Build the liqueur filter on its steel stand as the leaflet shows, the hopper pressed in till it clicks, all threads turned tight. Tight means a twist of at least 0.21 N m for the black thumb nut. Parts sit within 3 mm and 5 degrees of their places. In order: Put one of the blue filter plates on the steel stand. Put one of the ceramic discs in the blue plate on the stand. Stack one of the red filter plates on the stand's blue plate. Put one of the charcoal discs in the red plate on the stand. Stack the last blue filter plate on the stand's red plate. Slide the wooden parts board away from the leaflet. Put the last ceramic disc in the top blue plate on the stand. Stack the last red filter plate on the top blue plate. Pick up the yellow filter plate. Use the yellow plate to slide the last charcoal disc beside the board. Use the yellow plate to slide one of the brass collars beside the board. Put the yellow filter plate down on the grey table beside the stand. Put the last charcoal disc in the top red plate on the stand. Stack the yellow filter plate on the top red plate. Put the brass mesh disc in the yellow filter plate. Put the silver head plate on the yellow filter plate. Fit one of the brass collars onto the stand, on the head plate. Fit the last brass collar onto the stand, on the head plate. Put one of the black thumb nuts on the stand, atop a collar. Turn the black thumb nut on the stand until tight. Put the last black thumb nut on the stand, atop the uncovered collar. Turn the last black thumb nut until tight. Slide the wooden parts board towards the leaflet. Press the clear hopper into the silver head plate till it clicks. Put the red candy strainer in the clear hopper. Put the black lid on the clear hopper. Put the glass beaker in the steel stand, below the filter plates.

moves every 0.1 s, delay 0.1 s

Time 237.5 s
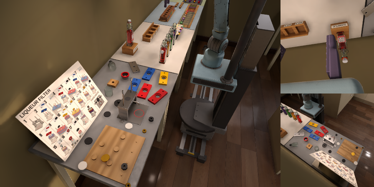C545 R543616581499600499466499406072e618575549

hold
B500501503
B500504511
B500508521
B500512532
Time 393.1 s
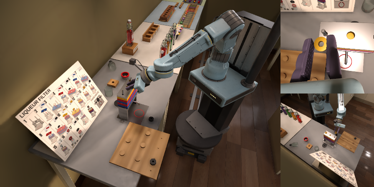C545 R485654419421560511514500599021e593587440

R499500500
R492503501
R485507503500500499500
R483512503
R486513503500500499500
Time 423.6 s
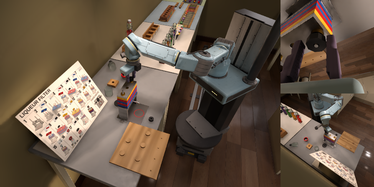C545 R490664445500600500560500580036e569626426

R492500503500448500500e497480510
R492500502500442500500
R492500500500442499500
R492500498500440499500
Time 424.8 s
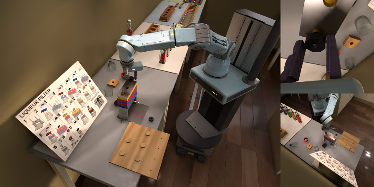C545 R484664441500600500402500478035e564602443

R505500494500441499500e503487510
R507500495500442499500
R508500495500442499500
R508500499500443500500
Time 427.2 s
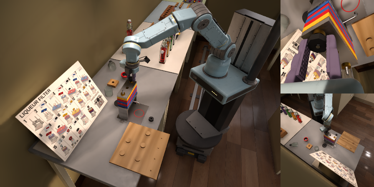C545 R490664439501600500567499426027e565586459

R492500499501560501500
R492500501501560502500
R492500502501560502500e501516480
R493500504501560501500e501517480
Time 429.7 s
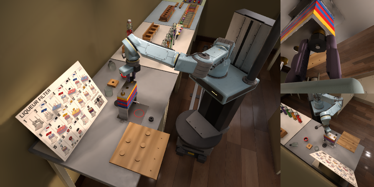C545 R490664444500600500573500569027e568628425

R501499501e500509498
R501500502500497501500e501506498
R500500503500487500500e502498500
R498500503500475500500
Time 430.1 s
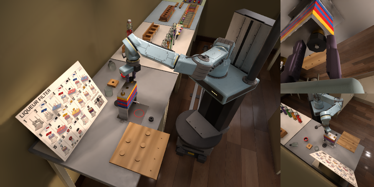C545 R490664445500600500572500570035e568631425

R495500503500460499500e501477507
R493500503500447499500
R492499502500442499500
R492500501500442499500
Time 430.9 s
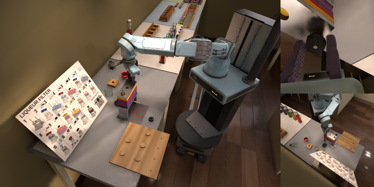C545 R485664446500600500439500579035e566611434

R496500492500442499500e496484514
R498500493500441499500e497484514
R500500492500442499500e499485512
R501500492500442499500e500485512
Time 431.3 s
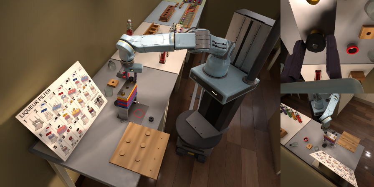C545 R484664442500600500400500504035e565605440

R503500493500441499500e501485512
R505500494500441499500
R506500494500442500500
R507500496500443500500
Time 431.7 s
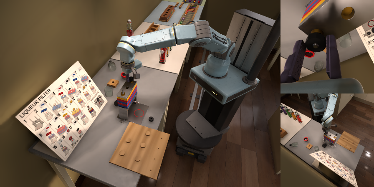C545 R485664440500600500426500433035e565598445

R509500498500442499500
R508499500500442499500
R508500502500441499500e502486515
R508500503500442500500
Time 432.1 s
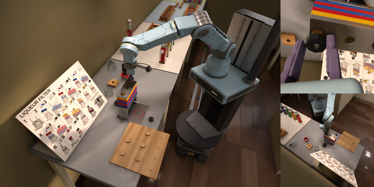C545 R488664438500600500515500401035e565591452

R507500505500442500500
R505500506500442500500
R504500507500443499500
R503500507500447499500
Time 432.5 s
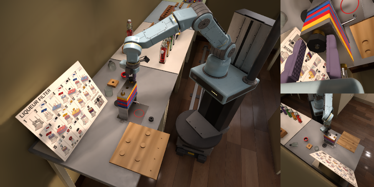C545 R491664440500600500586500449035e565585460

R500500505500465500500
R498500502500488500486
hold
R498500500
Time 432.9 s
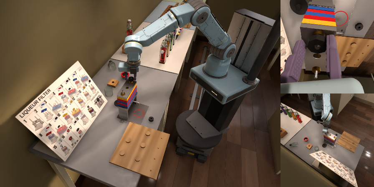C545 R492664442500600500600500499032e563583466

hold
R498500500500502501500
R498500499500511501500
R498500497500524501490e503504488
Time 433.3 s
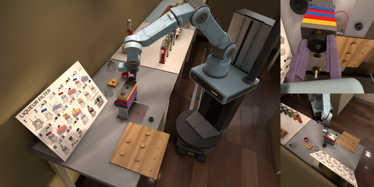C545 R491664442500600500600500498028e563583466

R497500496500540501500
R495500495500552501500
R494500495500558501500
R493500496501560501500
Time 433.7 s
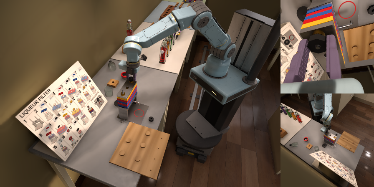C545 R491664440500600500586499448028e565585460

R492500498501559501500
R491500499501559501500e501515479
R491500501501558502500e501516479
R491500503501559502500e501516482
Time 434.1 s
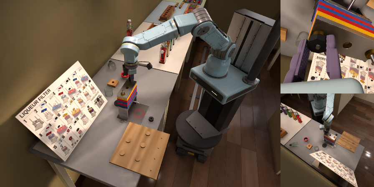C545 R489664439501600499515499401028e565591452

R492500504501558501500e499517484
R493499506501559501500
R494499507501560501500
R495499508501559501500
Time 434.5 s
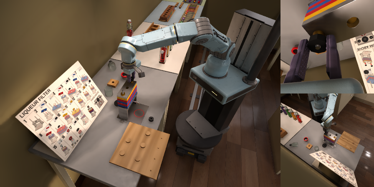C545 R486664439500600500434500425028e565597445

R497499508501558501500
R499499509501559501500e501518485
R500499509500560501500e502519484
R502499508500560501500
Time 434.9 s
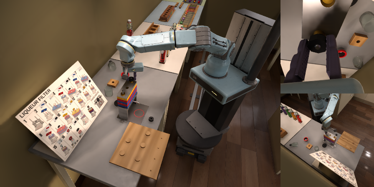C545 R484664442501600500400501501028e565604440

R504499507501559501500
R505499506501558501500
R506499505501560501500
R506498504501556501500e504523485
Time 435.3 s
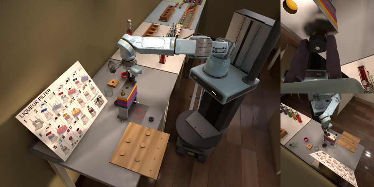C545 R485665444501600499428501570028e566611434

R505498502501537501500e504516489
R502498501501515501500
hold
hold
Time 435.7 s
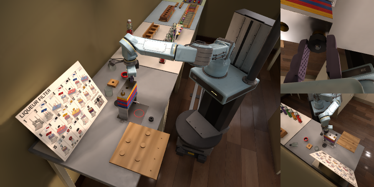C545 R487665445500600499485501599028e567617430

R501499500501508501500
R502499500501515501500
R503499500501522500500
R503499500501528500500
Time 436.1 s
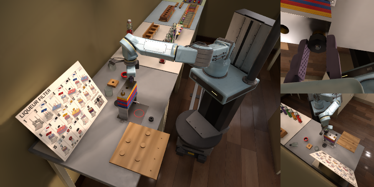C545 R487665445500600499495501600028e567619430

R504499499501530500500
R503499499501529500500
R502499499501519500500
hold
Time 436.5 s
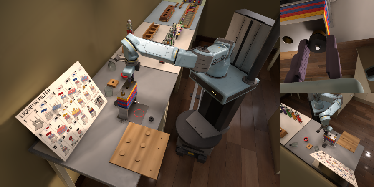C545 R489665445500600499532501595028e568623427

R500499500501502500500
hold
hold
R501499500501505500500
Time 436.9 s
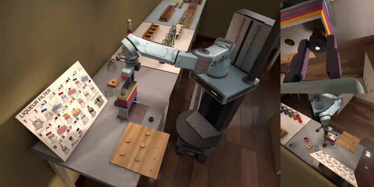C545 R489665445500600500542500591028e568624427

R501500499500510500500
R502500499500515500500
R502500499500517500500
R501500499500512500500
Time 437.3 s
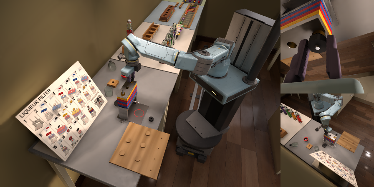C545 R489665445500600500552500585028e568626426

hold
hold
R500500500500501500510
R500500500500501500507
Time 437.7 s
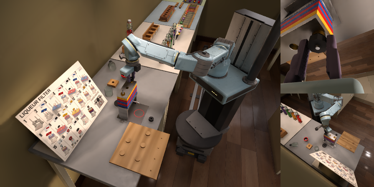C545 R490665445500600500560500580028e568627426

hold
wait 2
R501499500
R501498501500499500500
R500499502500490500500
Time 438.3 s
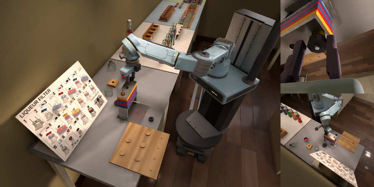C545 R490665445500600500561500579035e568627426

R498500503500478500500e499493503
R495500503500464500500
R493500502501454500500
R493500501501450500500
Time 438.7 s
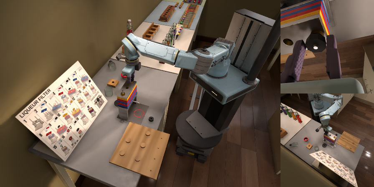C545 R489664446500600500541500591035e568623427

R493500500500449499500
R493499499500450499500
R493499498500449499500e496484512
R494500495500449499500
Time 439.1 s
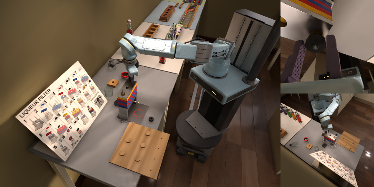C545 R486664446500600500459500591035e567614433

R495501494500452499500
R498500497500470500500
R501499498500489500486
R502500498
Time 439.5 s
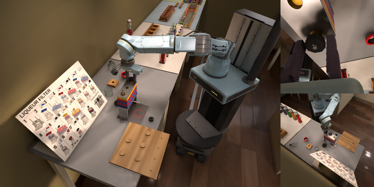C545 R484664444500600500413500549035e565608437

hold
R501500500
R500500501500503500500
R501500502500512500500
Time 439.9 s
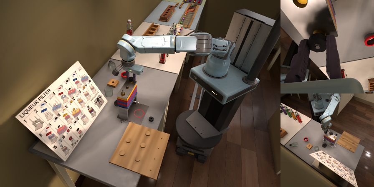C545 R485664444500600500412500547027e566608437

R501500503500521501492
R501500502500517501500
hold
hold
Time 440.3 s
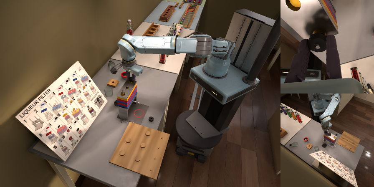C545 R485664444500600500423500563027e566609435

hold
hold
R500500501500501500511
hold
hold
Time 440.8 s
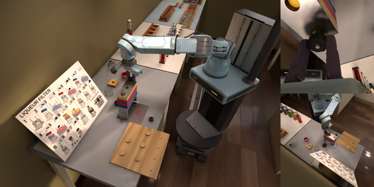C545 R485664444500600500423500564031e566609435

R500500499
R499500499
R498500501
R499494501500498500500
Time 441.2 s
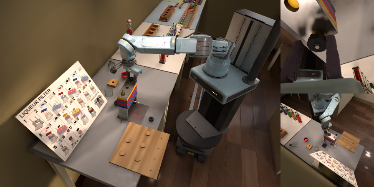C545 R485664444500600500424500565038e566610435

R500485500500495500500
R507481492500486500500
R519485478500473500500e521482494
R530496466500463500500e530482487
